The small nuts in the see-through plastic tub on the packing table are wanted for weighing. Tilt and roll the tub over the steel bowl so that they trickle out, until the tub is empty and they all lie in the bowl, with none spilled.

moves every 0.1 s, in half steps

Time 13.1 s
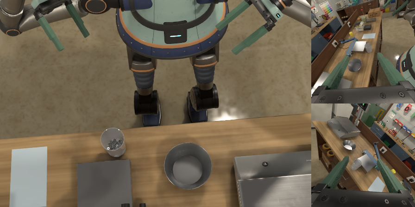C568 R429769406550544426436461433080e368806447 L530759400425549457462520590080e615788425

hold
L491508495502498499500
L477520487504492499500
L457536481504486499500
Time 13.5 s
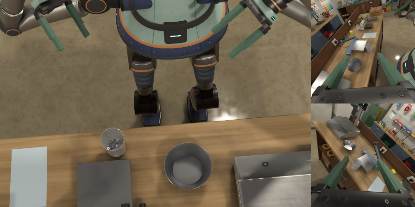C568 R429769406550544426436461433080e368806447 L526762398427551455458519589080e615787424

L439552474507482499500
L428560470509478498500
L427562471510478497500
L423564474509478498500
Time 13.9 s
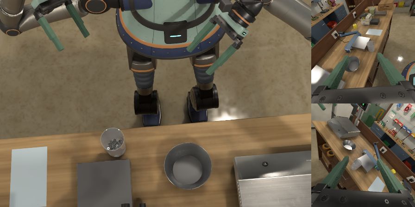C568 R429769406550545426436461433080e368806447 L511775392435555447445513582080e607785415

L423564476509478498500
L422564478510480500500
L423564479509480498500
L423564479509478498500
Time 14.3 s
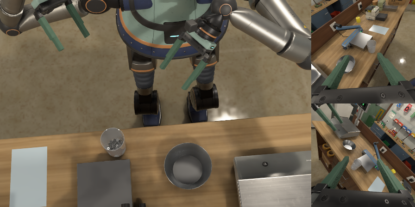C568 R430769406550545426436461433080e368806447 L494790387445560442433509573080e591783402

L421564480509478498500
L421566480509478498500
L424566481509478498500
L424566481510476497500
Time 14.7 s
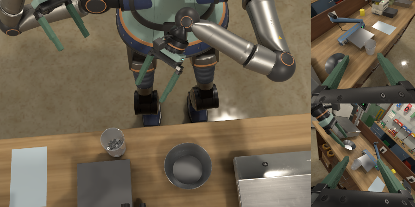C568 R429769406550545426436461433080e368806447 L477804382456565438421505562080e569785394

L424568481512476499500
L424570481512476499500
L427570481512474499500
L432570482513470497500
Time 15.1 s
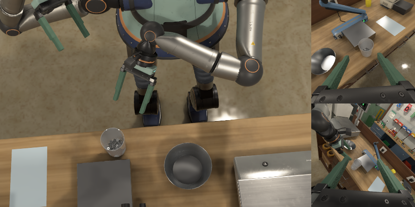C568 R429769406550545426436461433080e368806447 L460819378469571437411502546080e548789393

L438572480513468497500e416504515
L456562479513470497500e430498517
L475548481512474499500e453506514
L489530489507484499500e470512511
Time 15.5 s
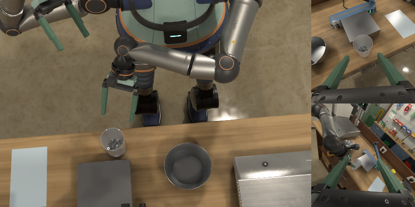C568 R429769406550545426436461433080e368806447 L452831373484577439403500526080e532790396

Le488506504
hold
L500500500500500500500
hold
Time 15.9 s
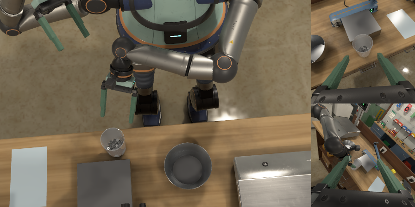C568 R429769406550545426436461433080e368806447 L452832373485578439403500525080e531791396

hold
L496518485
L490544465
L485562448
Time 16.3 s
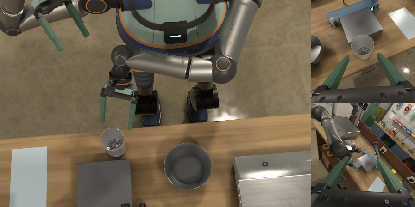C568 R429769406550544426436461433080e368806447 L450838368485578439403500525080e530793397

L484570444
L485570445
L487560451
L490548462
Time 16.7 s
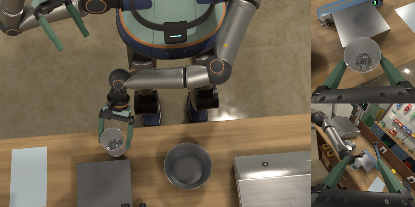C568 R429769406550545426436461433080e368806447 L447853357485578439403501524080e527799399

L493532475
L496518485
hold
hold
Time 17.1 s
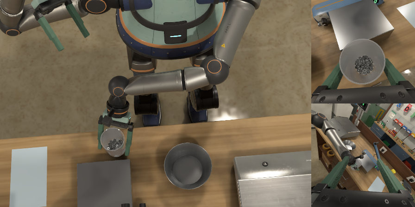C568 R429769406550544426436461433080e368806447 L447856354485578439403500525080e526801400

L500500500500500500460
L500500500500500500460
L500500500500500500460
L500500500500500500460
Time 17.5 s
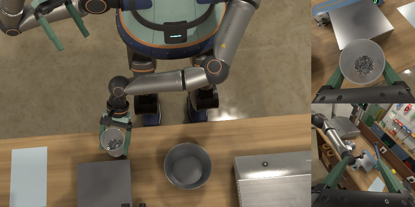C568 R429769406550544426436461433080e368806447 L447856354485578439403500525070e526801400

L500500500500500500490
L500500500500500500490
L500500500500500500490
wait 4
L500482500503500500500
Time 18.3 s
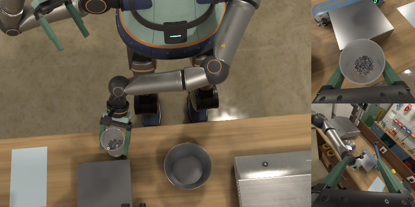C568 R429769406551544426436461433080e368806447 L447856354485578439403500525069e526801400

L501460502505498503500
L510436503513494507500
L518420504524490511500
L532426503530488515500
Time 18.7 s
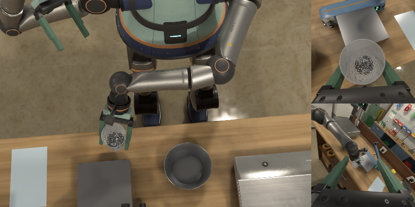C568 R429769406551544426436461433080e368806447 L449841355482584449402490519070e529796397

L547442501532488515500
L560460502532488515500
L568474503532488515500
L574488503534490514500
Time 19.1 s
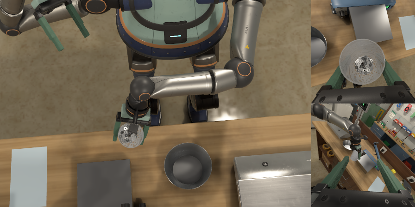C568 R429769406551544426436461433080e368806447 L463833356474591469403475506070e542794394

L578494502535490516500
L579496504534490517500
L576498504534490517500
L569500504534490517500
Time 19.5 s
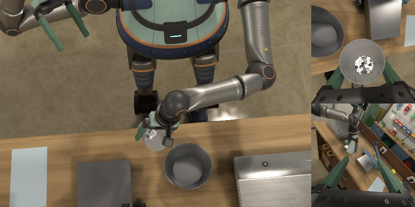C568 R429769406551544426437461433080e368806447 L479832357464593490408463492070e559799394

L561502503532490518500
L550504502532490521500
L538506500530490519500
L522506498525492519500
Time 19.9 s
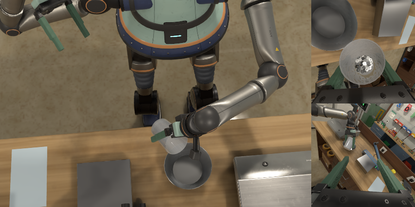C568 R430769406551544426437461433080e368806447 L489832357450586507415453475070e569805397

L509506498520494515500
L502504499512496509500
hold
hold
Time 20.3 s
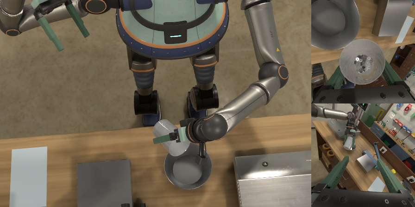C568 R429769406551544426436461433080e368806447 L490833357444582512419450470070e570808398

L500498500500500500500
hold
hold
hold
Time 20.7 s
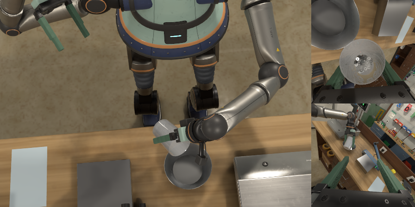C568 R429769406550544426436461433080e368806447 L490833357444582512419450470070e570808398

hold
hold
L497502500508498507500
L494504499517494515500
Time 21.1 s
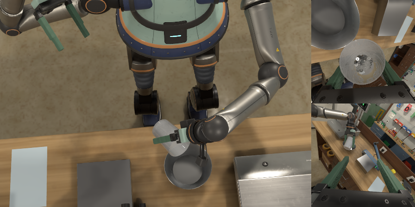C568 R429769406551544426436461433080e368806447 L489833357441580515421448467069e570808398

L493508495519492521500
L494510492521490524500
L494510492524490527500
L493508491521490527500
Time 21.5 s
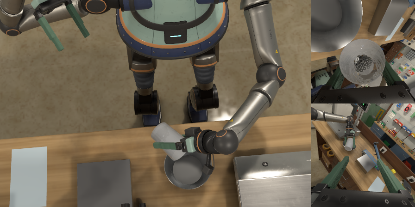C568 R429769406550544426436461433080e368806447 L488835355426563522435441452070e569814400

L494504489519488528500
L496498488517488528500
L499494486515488526500
L499490488516488523500
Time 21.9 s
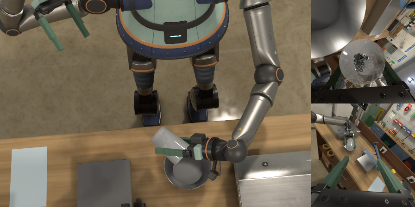C568 R429769406551544426436461433080e368806447 L487835352413544521453436439070e569820403

L498490491515490516500
L501492494513494510500
L502492496511498504500
L500494497511498501500
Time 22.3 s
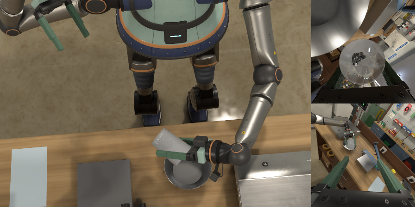C568 R429769406551544426436461433080e368806447 L487833351409536521460439431070e569822404

L500494497511498501500
L500496497510498503500
L500496497508498501500
L502496499510498500500
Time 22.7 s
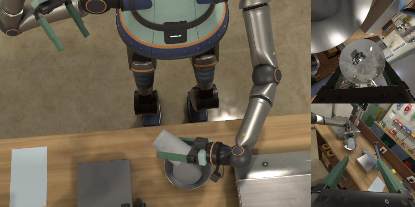C568 R429769406550544426436461433080e368806447 L487832351408533522462444426070e568821403

L502496499511498501500
L502496499511500501500
L500496497512500499500
L500494497512500499500
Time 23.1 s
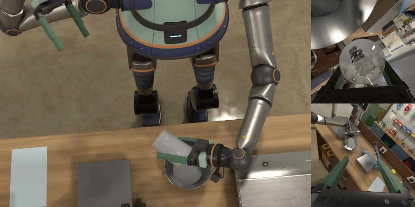C568 R429769406550544426436461433080e368806447 L487831350408531525462451421070e567820402

L502496499511498501500
L503496498511498501500
L503496498511500501500
L500494497511500501500
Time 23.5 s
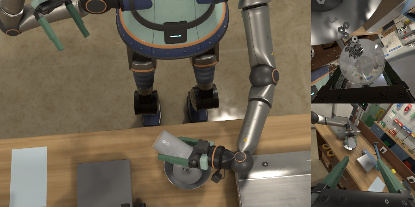C568 R429769406550544426436461433080e368806447 L488830350408527527463458417070e565819401

L500496497513500500500
L502494496514500502500
L503492495514498505500
L503492495515496506500
